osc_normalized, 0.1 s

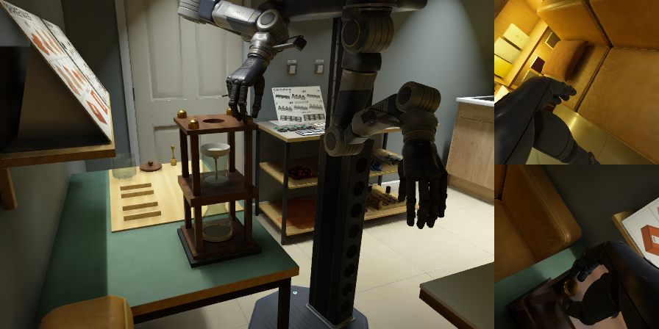R 387 127 391, 0 -1 -100, 95 32 0, 33, tips 15 23 124, 23 71 126, 6 71 126, -10 40 61, -21 39 55. L 223 481 237, 0 0 -100, -70 -72 0, 96, tips 15 12 123, 21 -106 124, 4 -106 125, -13 -107 122, -28 -104 102. Base. Camera 853 857 547, -51 -80 -32, -85 53 0

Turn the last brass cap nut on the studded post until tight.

[0.000, 0.000, 0.000, 0.001, -0.004, 0.288, 0.31, 0.000, 0.000, 0.000, 0.000, 0.000, 0.000, 0.000, 0.000, 0.000, 0.000, 0.000, 0.000, 0.000, 0.000, 0.000, 0.000, 0.000, 0.000, 0.000, 0.000, 0.000, -1.00, 0.000, 0.000, 0.000, 0.000, 0.000, 0.000, 0.000, 0.000, 0.000, 0.000, 0.000, 0.000, 0.000, 0.000, 0.000, 0.000, 0.000, 0.000]
